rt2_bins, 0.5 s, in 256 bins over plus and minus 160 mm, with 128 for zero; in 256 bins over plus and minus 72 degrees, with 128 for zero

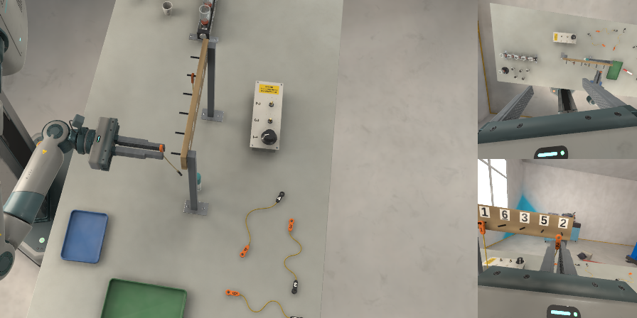R 418 -287 311, 96 -27 0, -27 -96 -1, 11. L 520 42 764, 0 0 -100, 0 -100 0, 128. Base. Camera 464 -933 1652, 10 41 -91, 99 -14 5

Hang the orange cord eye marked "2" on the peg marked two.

0 135 123 128 128 128 128 255 128 128 128 128 128 128 0 128 128 128
